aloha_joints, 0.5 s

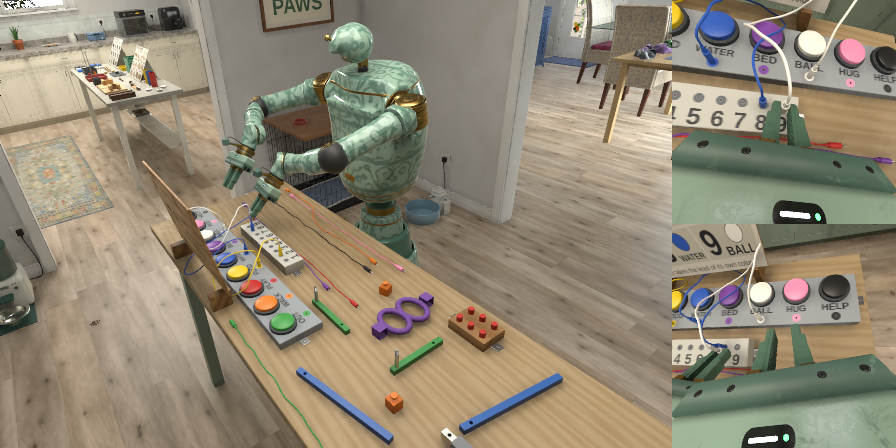R joints 76 51 -82 116 55 -75 85, 566 -191 153, 69 13 -71, 18 -98 0, 21. L joints 86 4 -108 90 57 -88 125, 545 -51 87, 70 -6 -71, -9 -100 -1, 11. Torso joints 322. Base. Camera 1063 1287 836, -47 -73 -50, -82 57 -6
[1.503, 0.062, -1.880, 1.574, 0.999, -1.544, 2.186, 0.10, 1.322, 0.886, -1.437, 2.020, 0.967, -1.307, 1.489, 0.19, 0.322, 0.000, 0.000, 0.000]

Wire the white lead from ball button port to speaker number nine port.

[1.492, 0.046, -1.880, 1.518, 0.982, -1.502, 2.150, 0.00, 1.322, 0.886, -1.437, 2.020, 0.967, -1.308, 1.489, 0.19, 0.322, 0.000, 0.000, 0.000]
